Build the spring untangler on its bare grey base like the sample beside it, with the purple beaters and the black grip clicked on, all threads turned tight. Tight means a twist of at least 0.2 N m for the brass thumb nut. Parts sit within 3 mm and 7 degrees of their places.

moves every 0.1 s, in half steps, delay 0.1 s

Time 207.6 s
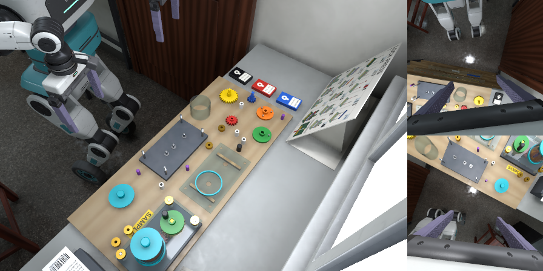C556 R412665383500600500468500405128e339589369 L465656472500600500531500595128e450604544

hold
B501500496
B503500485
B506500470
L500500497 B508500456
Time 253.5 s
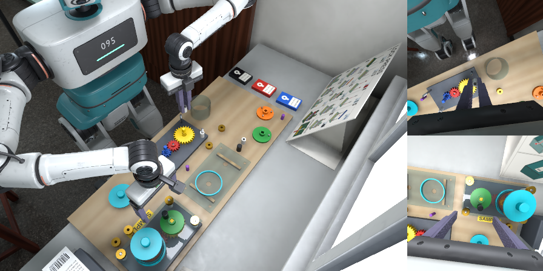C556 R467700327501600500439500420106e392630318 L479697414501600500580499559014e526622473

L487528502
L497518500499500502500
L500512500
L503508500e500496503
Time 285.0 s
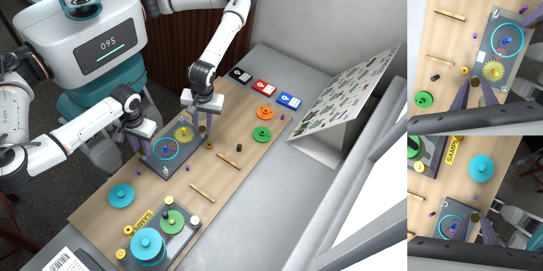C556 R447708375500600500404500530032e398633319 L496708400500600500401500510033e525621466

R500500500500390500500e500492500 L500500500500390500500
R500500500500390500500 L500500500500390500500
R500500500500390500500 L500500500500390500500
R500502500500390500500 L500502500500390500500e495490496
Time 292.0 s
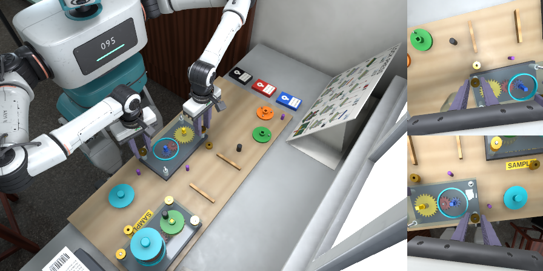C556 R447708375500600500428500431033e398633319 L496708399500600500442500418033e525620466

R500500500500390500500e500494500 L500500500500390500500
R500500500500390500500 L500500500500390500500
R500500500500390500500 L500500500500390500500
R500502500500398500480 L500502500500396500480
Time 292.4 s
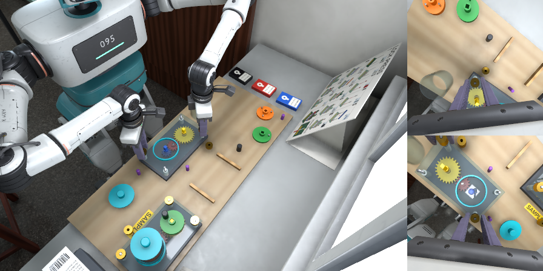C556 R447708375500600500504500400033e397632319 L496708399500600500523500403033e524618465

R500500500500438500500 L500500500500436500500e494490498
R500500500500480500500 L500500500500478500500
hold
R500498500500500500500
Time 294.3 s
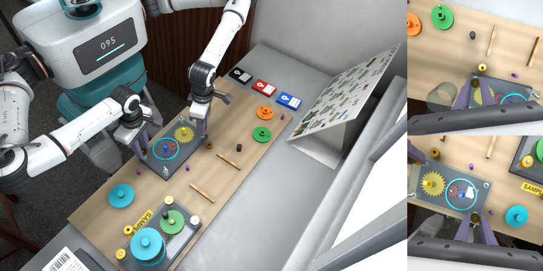C556 R447708375500600500447500416025e397633319 L496708399500600500464500407024e525620466

R500496500500610500500 L500498500500610500500
R500496500500610500500 L500498500500610500500
R500496500500610500500 L500498500500610500500
R500496500502610501500 L500498500500610500500
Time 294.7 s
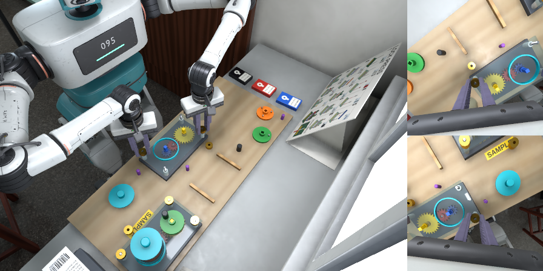C556 R447708375500600500401500484025e398633319 L496708399500600500406500465024e525621466

R500496500502610501500 L500498500500610500500e500500500
R500496500500610500500 L500498500500610500500
R500496500499612502500e503492503 L502498501500610500500
R500496500499612502500 L502498501500610500500e500504500
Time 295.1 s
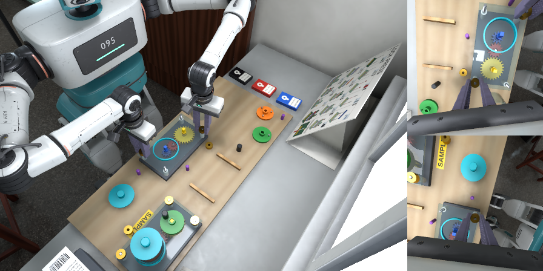C556 R447708375500600500422500563025e397634319 L496708399500600500411500546024e525623466

R500496500500610500500e498500499 L502498501500610500500
R500496500500610500500 L502498501500612500500
R500496500500610500500 L502498501500610500500
R500496500500610500500 L502498501500610500500
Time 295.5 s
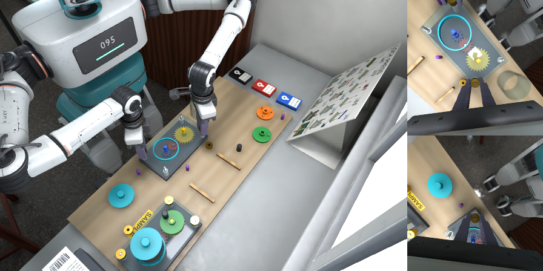C556 R447708375500600501496499600025e398633319 L496708399500600500476500597024e526623466

R500496500500610500500e499494502 L500498500500610500500
R500496500500610500500 L501498498500610500500e500500503
R500496500500610500500 L501498498500610500500
R500496500500610500500 L501498498500610500500
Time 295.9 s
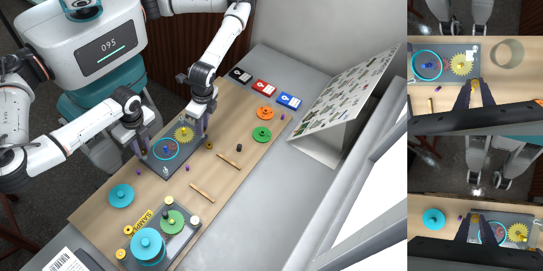C556 R447708375500600501572500569025e397633319 L496709400500600500557500582024e526626467

R500496500500610500500 L501498498500610500500
R500496500500610500500 L501498498500612500500
R500496500500604500510 L501498498500604500510e500498500
R500496500500564500508 L501498498500562500509
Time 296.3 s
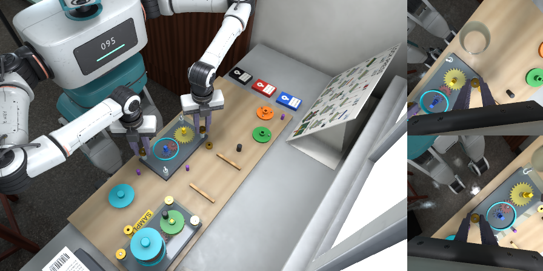C556 R447709375500600501600500492025e397634319 L496709400500600500599500512024e526627467

L500498500500522500500
R500496500500502500500
hold
L500500500500498500500
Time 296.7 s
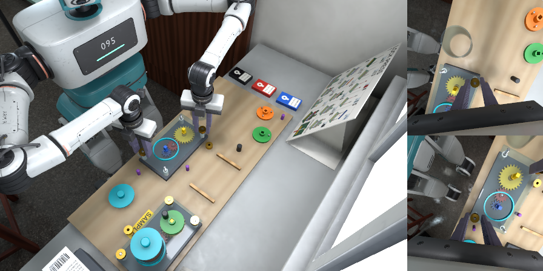C556 R447708375501600501594500465033e397634319 L497708399500600500599500483033e526626467

R500502500500494500500 L500500500500490500500
R500500500500460500500 L499500502500452500500
R499500502500424500500 L499500502500412500500
R499500502500408500500 L500500500500394500500
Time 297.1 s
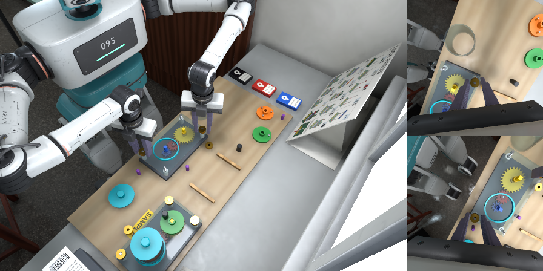C556 R447708375501600501597500477033e397634319 L497708399500600500600500499033e526626467

R500500500500406500500 L500500500500390500500e498490499
R500500500500406500500 L500500500500390500500
R500500500500406500500 L498500499499390502500
R500500500500406500500e502492501 L500500500499390502500
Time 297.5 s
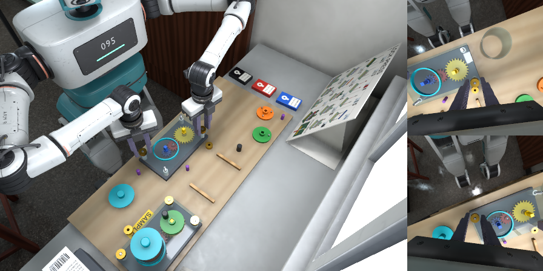C556 R447708376500600501589499546033e397634319 L496708400500600500568499573033e526625467

R500500500500406500500 L500500500500390500500e498492499
R500500500500406500500 L500500500500390500500
R500500500500406500500 L500500500500390500500
R500500500500406500500 L500500500500390500500
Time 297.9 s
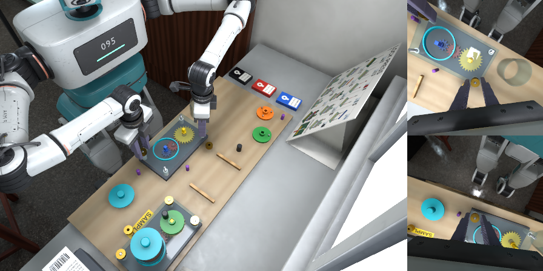C556 R447708376500600501536499593033e397633319 L496708399500600500490500600033e526624467

R500498500500406500500 L500500500500390500500e498490499
R498500499500406500500 L500500500500390500500
R500500500500406500500 L500498500500390500500
R500500500501406498500 L500500500500390500500
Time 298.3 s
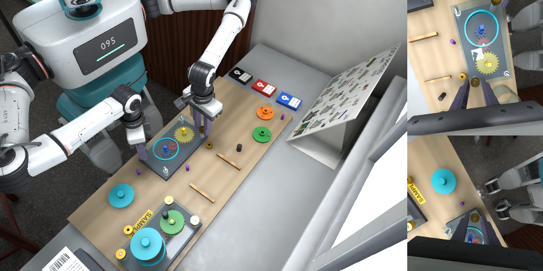C556 R447708375499600500465500594033e398633319 L496708399500600500419500559033e525623466

R500500500501406498500 L500500500500390500500e499488502
R501500498500406500500 L500500500498390499500
R501500498500406500500 L500500500498390499500
R500500500500406500500e502492501 L500500500500390500500
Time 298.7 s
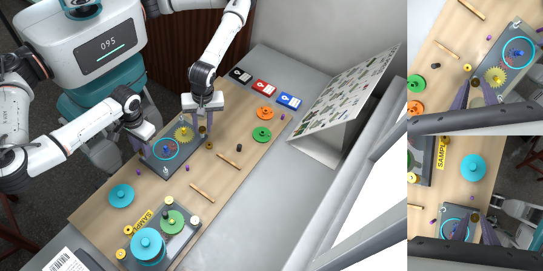C556 R447708375500600500412500547033e397633319 L496708400500600500402500479033e525621466

R500500500500406500500 L500500500500390500500
R500500500500404500500 L500500500500390500500
R500500500500406500500 L500500500500390500500e497490497
R500500500500406500500 L500500500500390500500
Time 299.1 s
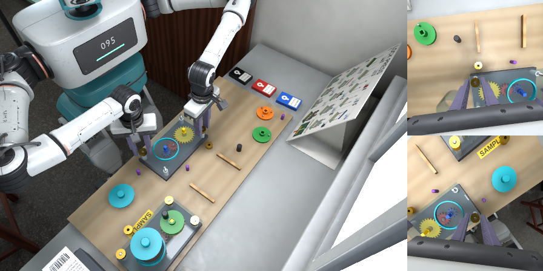C556 R447708375500600500403500476033e398633319 L496708400500600500451500413033e525620466

R500498500500406500500 L500500500500390500500
R500500500500406500500 L500498500500390500500
R500500500500412500480e500494500 L500498500500398500480e495486496
R500500500500446500500 L500500500500436500500
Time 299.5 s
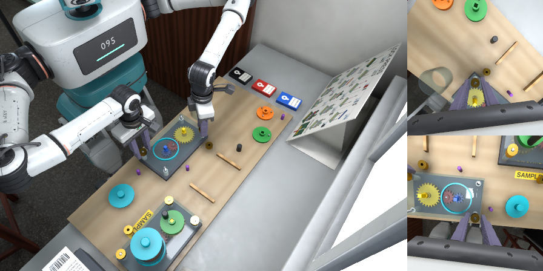C556 R447708375500600500443500418033e397633319 L496708400500600500533500406033e524618465

R500500500500482500500
hold
hold
hold
R500500500500508500500 L500500500500508500500
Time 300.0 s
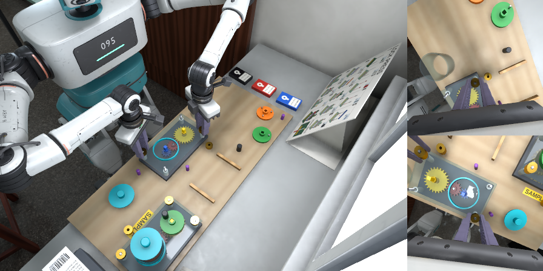C556 R447708375500600500465500406025e397632319 L496708400500600500558500419024e524617465

R500500500500540500500 L500500500500546500500
R500500500500576500500 L500500500500588500500
R500500500500592500500 L500500500500608500500
R500500500500596500500 L500500500500610500500
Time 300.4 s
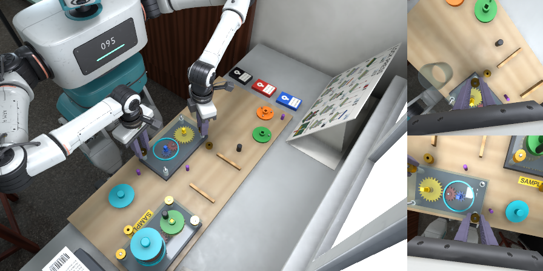C556 R447708375500600500438500422025e397633319 L496708400500600500526500404024e524618465

R500500500500596500500e502496501 L500500500500610500500e502504501
R500500500500596500500 L500500500500610500500
R500500500500596500500 L500500500500610500500
R500500500500594500500 L500500500500612500500
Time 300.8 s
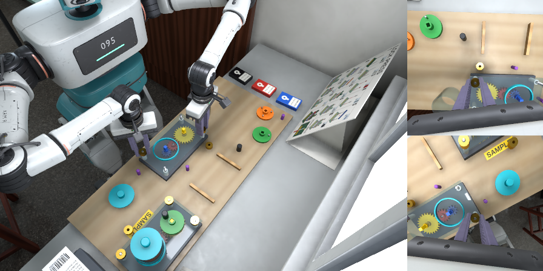C556 R447708375500600500401500483025e397633319 L496708399500600500445500416024e525620466

R500500500500594500500 L500500500500612500500e500502500
R500500500500596500500 L500500500500610500500
R500500500500596500500e502496501 L500500500500610500500
R500500500502596501500 L500500500500610500500
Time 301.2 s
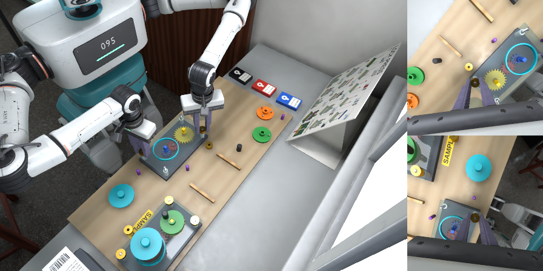C556 R447708375500600500415500553025e397634319 L496708399500600500401500486024e525621466

R500500500502596501500 L500500500500610500500
R500500500500596500500 L502500501500610500500
R500500500500596500500 L502500501500612500500e500500500
R500500500500596500500 L502500501500612500500
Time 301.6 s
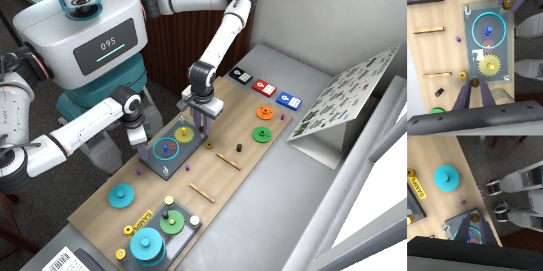C556 R447708375500600500473500596025e397634319 L496708399500600500424500565024e525624467

R500500500500594500500e500496500 L502500501500610500500
R500500500500594500500 L502500501500610500500
R500500500500598500500 L500500500500612500500
R500500500502600501500 L500500500501616498500
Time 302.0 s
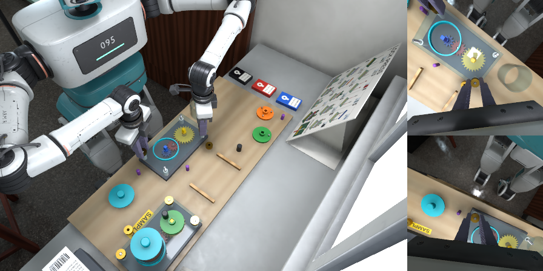C556 R447708375500600500543499590024e397633319 L496708400500600500496500600024e526624467

R500500500502600501500e499498502 L500500500500616497500
R500500500500594500500 L500500500500608500500e500500503
R500500500499558502500 L500500500500566500500
R500500500500520500500 L500498500500524500500
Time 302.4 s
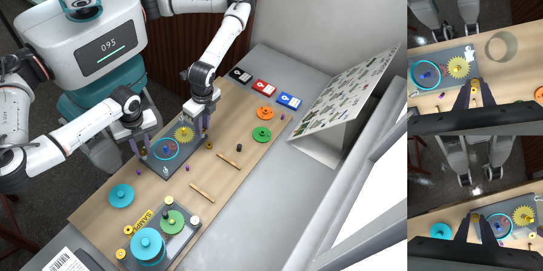C556 R447708375500600501592500540026e397633319 L496708400500600500572500570025e526626467

R500500500500504500500
hold
R500500500500506500500 L500500500500504500511
R500500500500542500500
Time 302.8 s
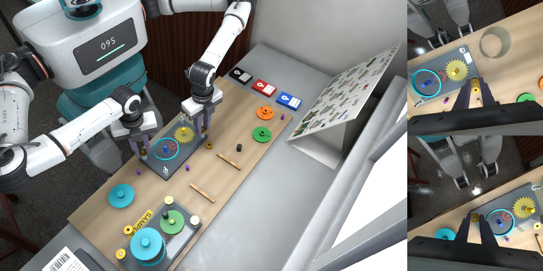C556 R447708375500600501595500531024e397633319 L496708399500600500578500563025e526625467

R500500500500572500500
R500500500500556500500
R500500500500524500500
R500500500500508500500
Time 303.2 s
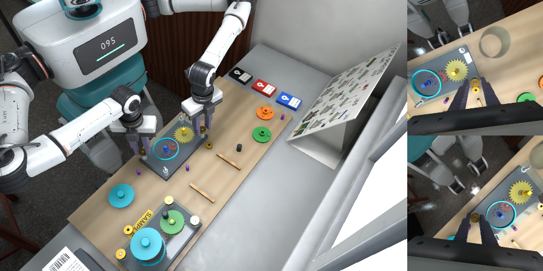C556 R447708376500600501600500497026e397633319 L496708399500600500578500562036e526625467

hold
hold
L500496500
L500484500
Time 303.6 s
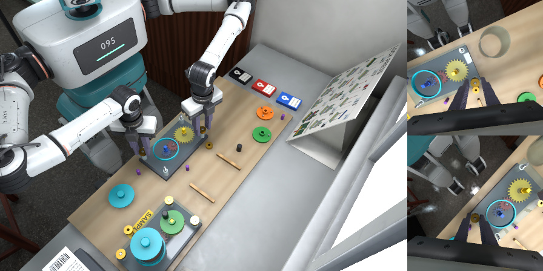C556 R447708376500600501600500494025e397633319 L496708399500600500579500562036e526625467

L501472498500498500504
L504464493500492500500
L510466485500482500500
L521492470500462500500
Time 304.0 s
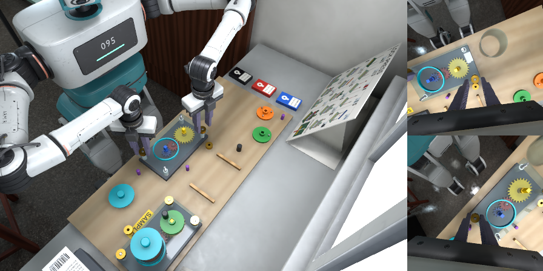C556 R447708376500600501600500494025e397633319 L497702398500600500576500565037e525623467

L527526460500448500500
L522550466500458500500
L513556479500474500500
L506546490500488500500
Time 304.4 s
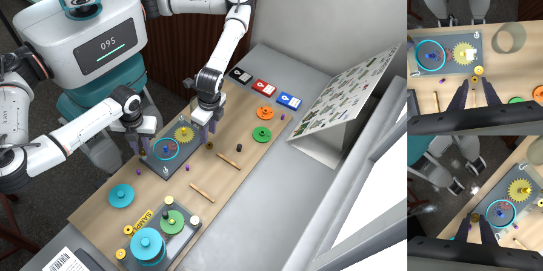C556 R447708376500600501600500494025e397633319 L502708391500600500552500586040e525625462

L501530496
L500514500498500499500
hold
hold
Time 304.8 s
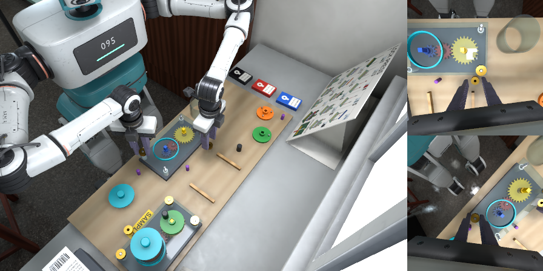C556 R447708376500600501600500494025e397633319 L502714390500600500549500587040e524629460

hold
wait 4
L501506498
L503512497
L501516498
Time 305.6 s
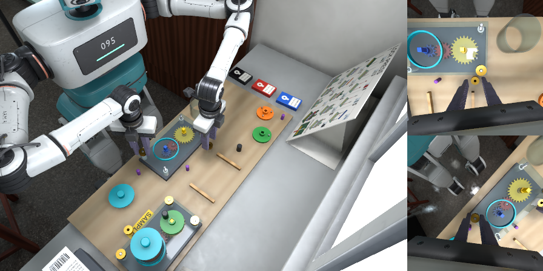C556 R447708376500600501600500494025e397633319 L503715390500600500549500587040e525629460

L500520500
L500518500e498502493
R500502500500502500510 L500512500500500500473
L500506500
